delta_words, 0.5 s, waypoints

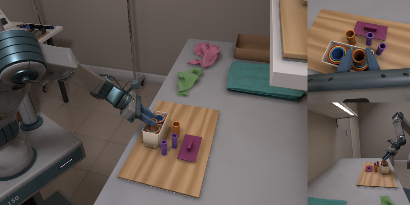R -28 643 777, 74 67 1, 2 -1 -100, 30. Camera 761, -2 59 81, 100 4 0

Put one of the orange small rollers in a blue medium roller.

R left 1 down 26 away 1 close 6
